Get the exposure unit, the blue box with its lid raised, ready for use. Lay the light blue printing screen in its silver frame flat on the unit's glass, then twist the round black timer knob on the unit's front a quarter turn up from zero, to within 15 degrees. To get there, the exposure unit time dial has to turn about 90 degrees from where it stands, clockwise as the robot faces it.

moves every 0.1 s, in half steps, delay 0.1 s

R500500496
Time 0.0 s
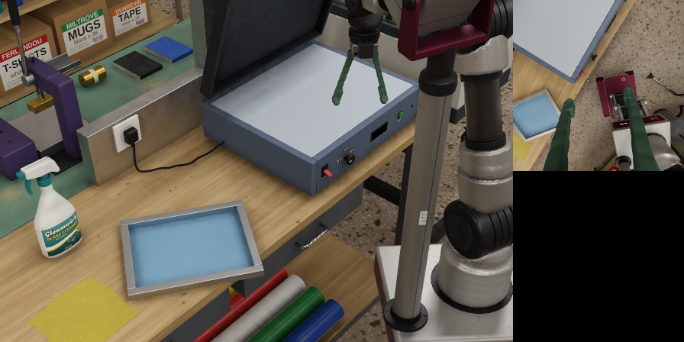C539 R561742608500600499600500502096e599651530

R492502490502496501500
R477508481502490504496
R457518466506482506500
R440526453506472509497
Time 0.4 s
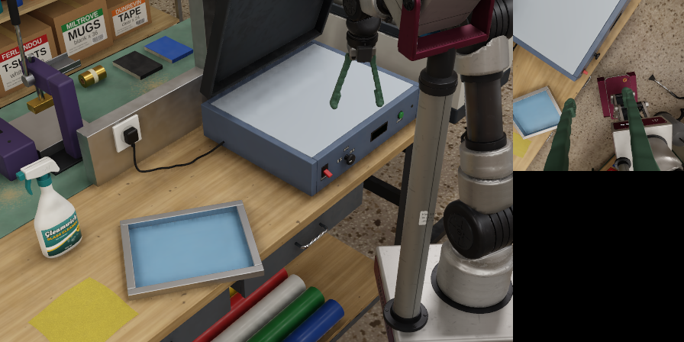C539 R556745605498600501600502509092e599650528

R429532447508468510500
R424532444510466511497
R424532441509466512500
R425534442509466512496
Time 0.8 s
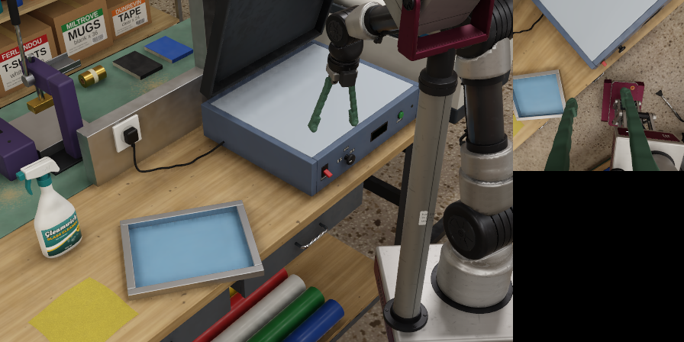C539 R540752594489599506594508534086e598649524

R423536443509466512500
R423534443509466512497
R424534441509466512500
R425532442509466512497
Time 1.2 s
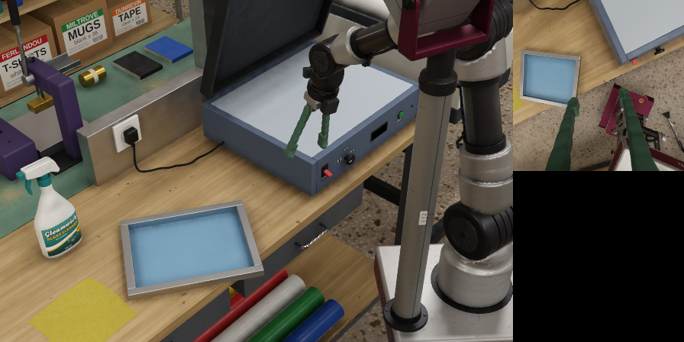C539 R522761580477597509578513561076e595650524

R424532441509464512500
R422534440509464512497
R424534441507466511500
R425534442507466511497
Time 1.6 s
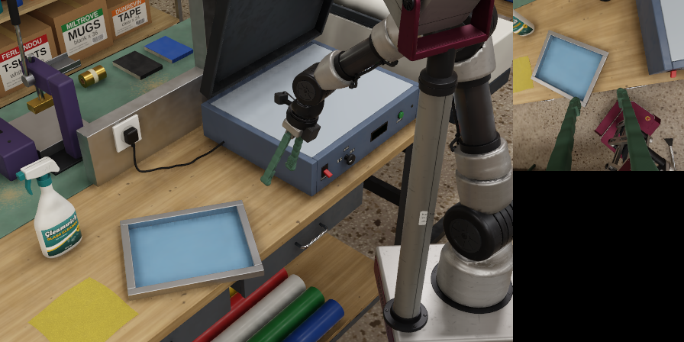C539 R507768569468595507561514578073e589652527

R425534442509466512500
R422534440509466512497
R422534440509466512500
R422534440509466512497
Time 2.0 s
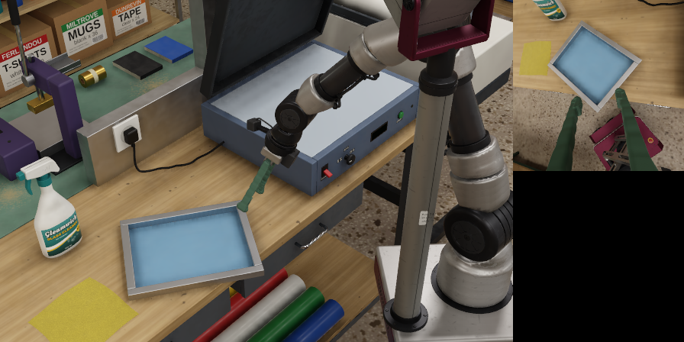C539 R491776557459591504538513592067e579656531

R424538441509466512500
R426538445509466512497
R429542447509464512500
R435546450509466512497
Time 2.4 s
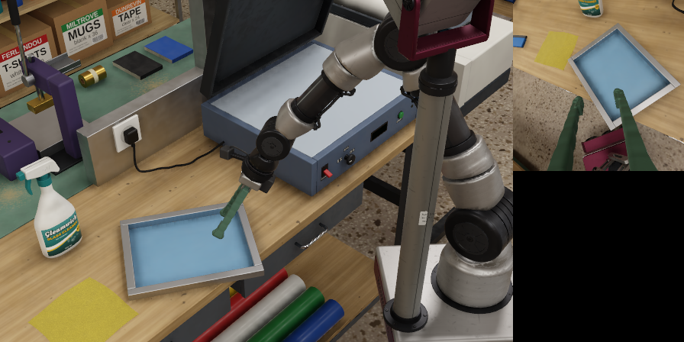C539 R474784546451587498511509599061e566663536

R442554457509466512500
R449562461509466512500
R461564471509470512500
R477558484508476510500
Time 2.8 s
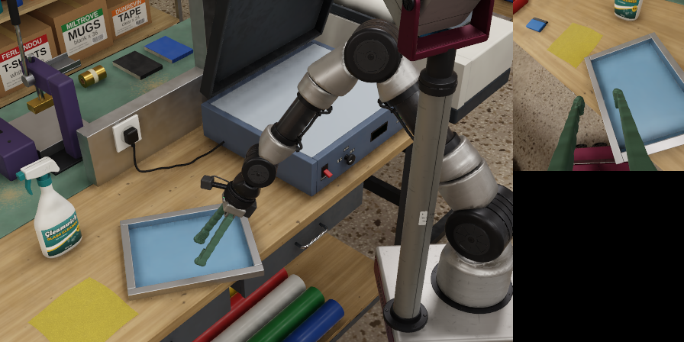C539 R463797538445583490486502599058e554674543

R491540492504484505500
R498516496501494503497
hold
hold
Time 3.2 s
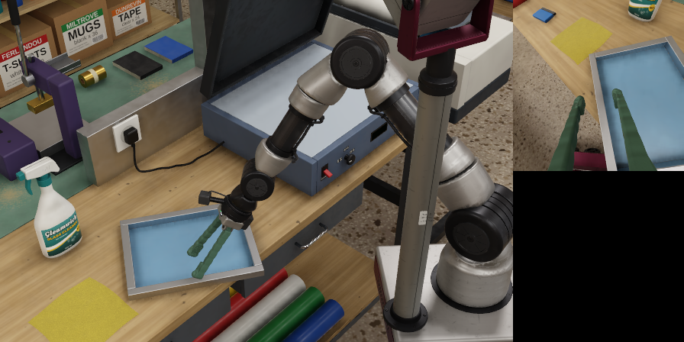C539 R462802537444582488479500598055e551678547

hold
hold
hold
R500502496
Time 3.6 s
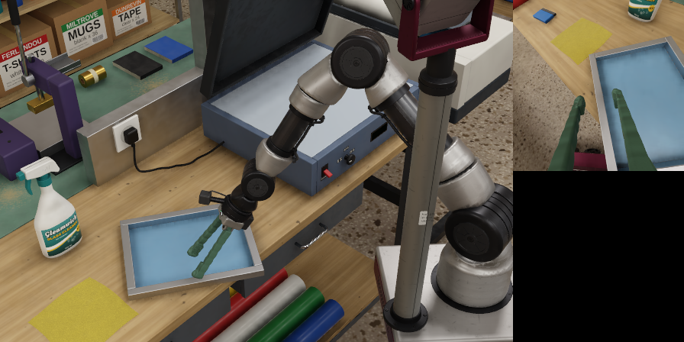C539 R462802537444582488479500598055e551678547

R500502493
R500502493
hold
hold
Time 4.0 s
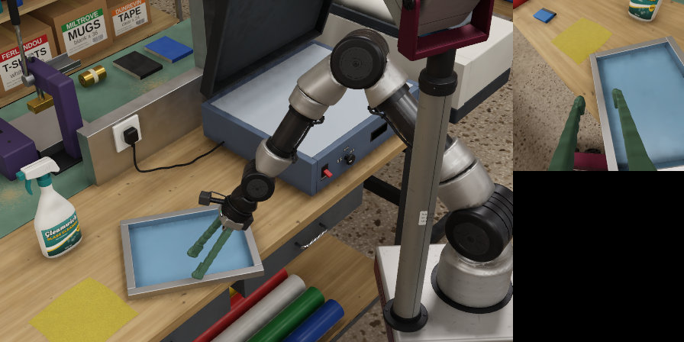C539 R462802537444582488479500598055e551678547

R502518497500500500497
R503536495500500500492
R503544495
R504546498501498498497
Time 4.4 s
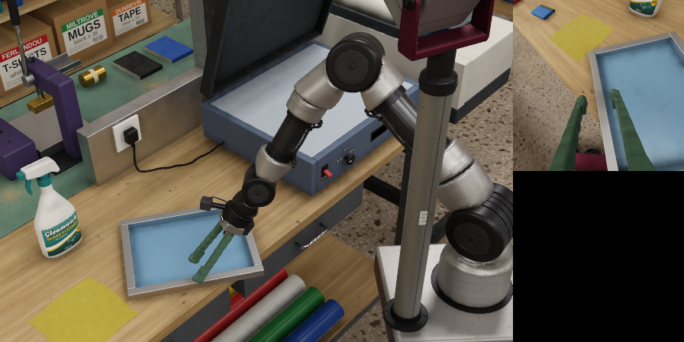C539 R462808537444582487479500598047e548682548

R504542498
R502534497
R500524496
R500512496
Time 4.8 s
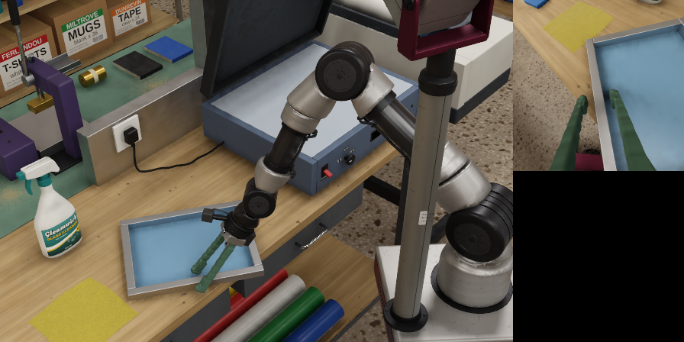C539 R463816537444582487478500597044e544687549

R502506497
R500502496500500500497
hold
R500500496500500500460
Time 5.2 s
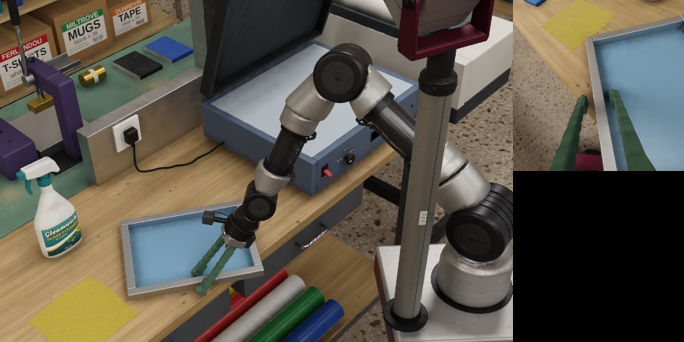C539 R463817537444582487478500597041e544687549

R500500496500500500460
hold
hold
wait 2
R500478496504500500500
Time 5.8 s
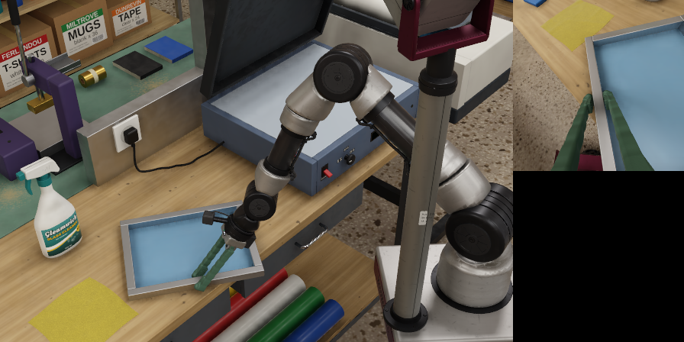C539 R463817537444582487478500598019e544687550

R500452496511500502500
R502434497512500503500
R504424493512500503500
R506416494512500503500
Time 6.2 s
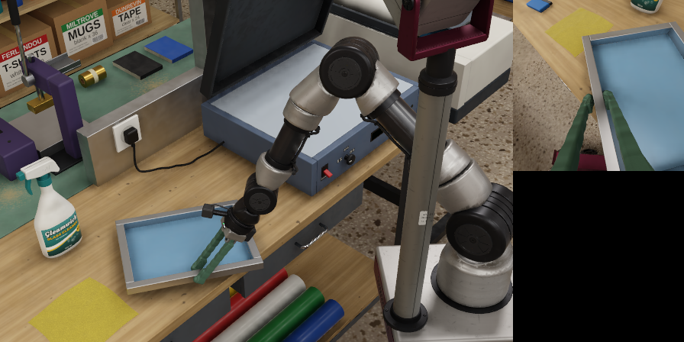C539 R463806537443582491478495597019e549677541

R506412490511500502500
R508408486508500503500
R509406485506498501500
R510416487
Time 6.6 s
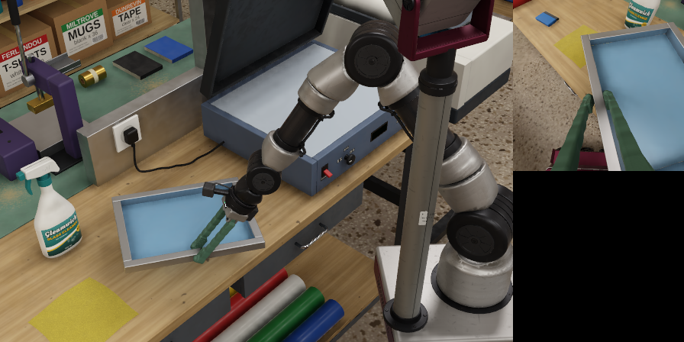C539 R465787535442582496479490597019e561664532

R507430488
R505454489503500502500
R503470492
hold
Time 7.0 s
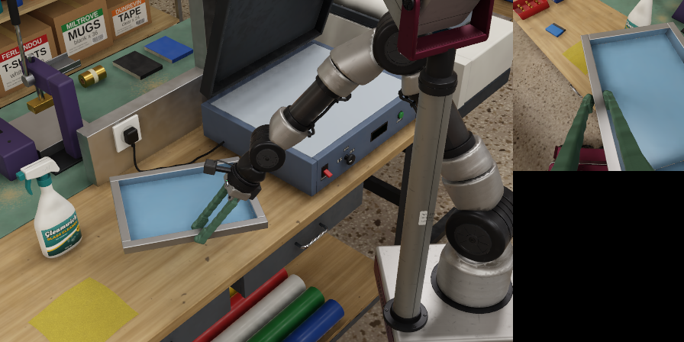C539 R467773534443582496478490597019e569659530

R498496496
hold
R500498496505500503500
R500500496
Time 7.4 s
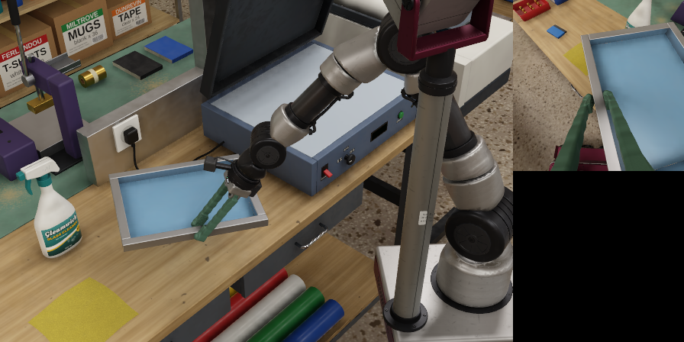C539 R467773534442582496478489597019e569659530

R500500496504500500500
hold
hold
R507498511503504502500
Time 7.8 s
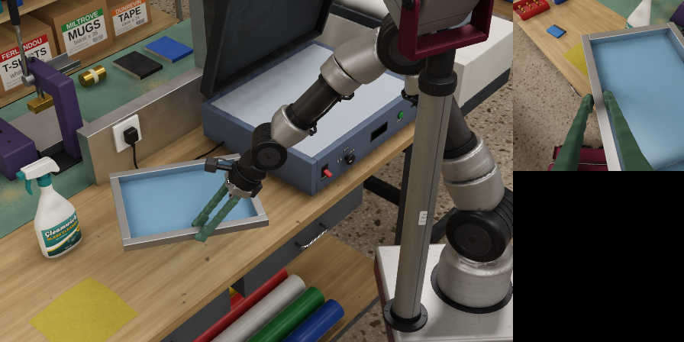C539 R467773534442581497478489597019e569659529

R514498530503508502500
R526498554503512499500
R533500572503518499500
R540500584503522499500
